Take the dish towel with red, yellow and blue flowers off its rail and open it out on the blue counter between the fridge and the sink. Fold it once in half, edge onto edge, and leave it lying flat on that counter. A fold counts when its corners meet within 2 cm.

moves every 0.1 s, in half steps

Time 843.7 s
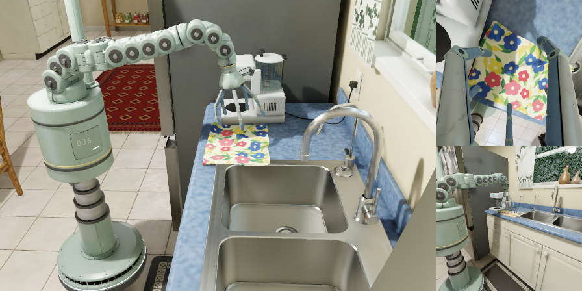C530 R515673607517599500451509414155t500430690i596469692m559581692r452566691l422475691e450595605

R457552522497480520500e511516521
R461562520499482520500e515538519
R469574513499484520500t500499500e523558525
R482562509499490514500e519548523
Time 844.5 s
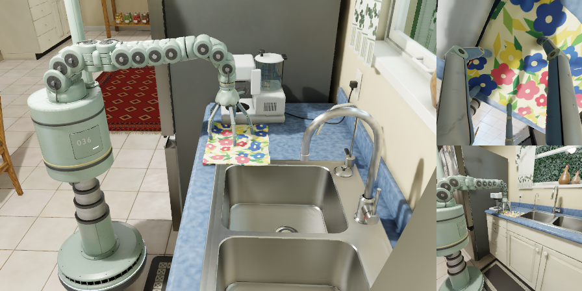C530 R505693611500600500464500407155t500430691i596469692m559581692r452566691l422475691e454605611

Re502502502
hold
hold
hold
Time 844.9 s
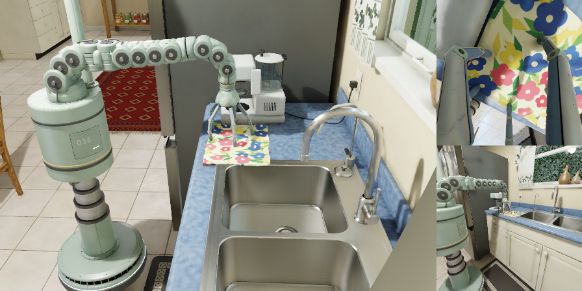C530 R505693611500600500464500407155t500430691i596469692m559581692r452566691l422475691e454605611

R494504498500496500500
R490504496500492500500
R488504491500488500500
R487502487500486500500
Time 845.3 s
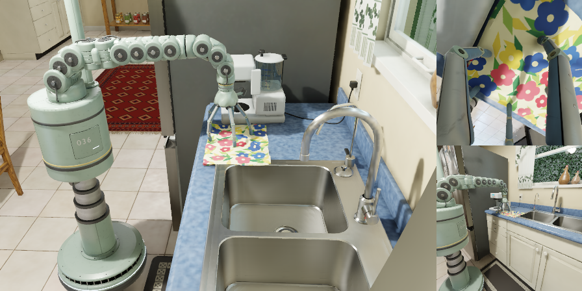C530 R503693610500600500470500405155t500430691i597469691m559581692r452566691l422475691e454602611

R481502481502482500500
R479504477502480500500
R477502473500478500500
R477504471500474500500
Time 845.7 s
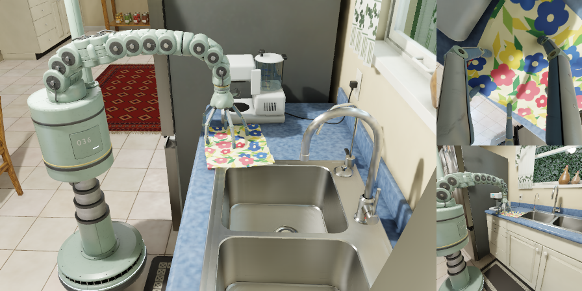C530 R499693605500600500484500401155t500430690i597469691m559581692r452566691l422475691e451596608

R476504467502472500500
R478502465502472500500
R479502469500472500500
R481502473500474500500
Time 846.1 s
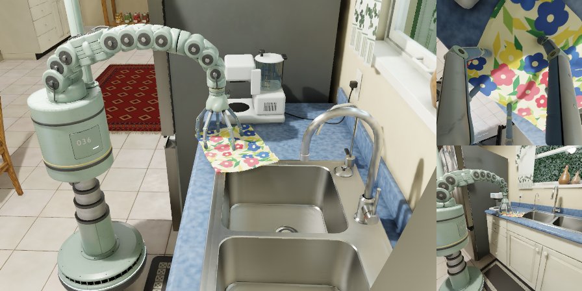C530 R494693599500600500504500400155t500430690i597469691m559581692r452566691l422475691e448591604

R483504477502478502500
R487502481502482502500
R495502488
R498502496500496500500
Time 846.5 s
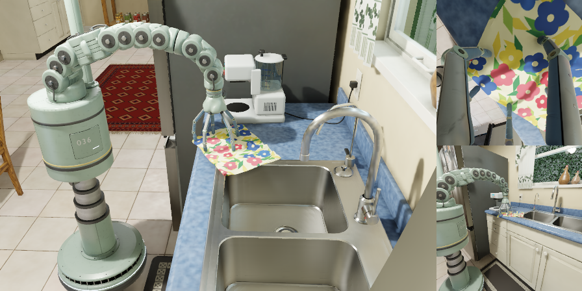C530 R492693596500600500515500401155t500430690i597469691m559581692r452566691l422475691e447590601

hold
R500502498
hold
R498502496502498500500
R496502492502492500500
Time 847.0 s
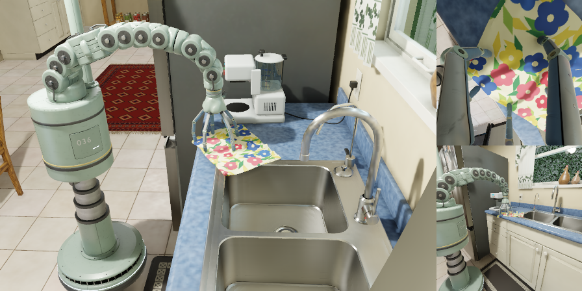C530 R492693596500600500516500401155t500430690i597469691m559581692r452566691l422475691e447589601

R495502486500486502500
R493504482500480502500
R491502482502476500500
R491502482502472500500
